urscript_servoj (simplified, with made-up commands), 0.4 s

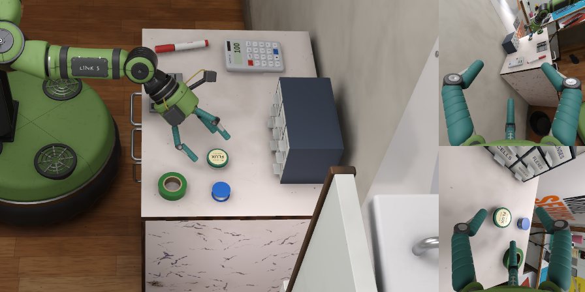R joints 0 61 5 88 34 -48 125, 526 -611 64, 66 -38 -64, 56 -32 77, 90. L joints 19 30 5 130 -87 74 -27, 429 93 289, 34 -92 -18, -94 -34 -4, 102. Torso joints 777. Camera 382 -1560 1326, 10 59 -80, 99 -6 8
right: servoj([-0.0082, 1.0621, 0.0834, 1.5306, 0.6002, -0.8465, 2.1851])
right: rq_move(31)
left: servoj([0.3230, 0.5178, 0.0873, 2.2755, -1.5258, 1.2912, -0.4741])
left: rq_move(0)
set_torso([0.777])

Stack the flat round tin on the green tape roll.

right: servoj([0.0607, 1.0353, 0.0299, 1.4545, 0.5994, -0.8115, 2.1467])
left: servoj([0.3246, 0.5171, 0.0848, 2.2731, -1.5268, 1.2911, -0.4746])
